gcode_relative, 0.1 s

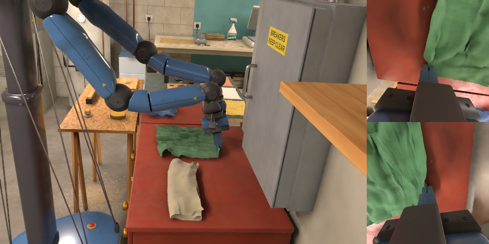R 655 -180 947, 24 0 -97, 97 -1 24, 2. L 656 7 938, 1 1 -100, -100 1 -1, 3. Base. Camera 418 -1292 1530, 8 91 -40, 100 -6 6

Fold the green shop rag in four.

T1 G91 G1 X-0.7 Y0.1 Z1.8 A-0.2 B0.3 C0.0 S3.0
T2 G91 G1 X-0.5 Y0.0 Z2.8 A-0.1 B-0.7 C0.0 S0.0
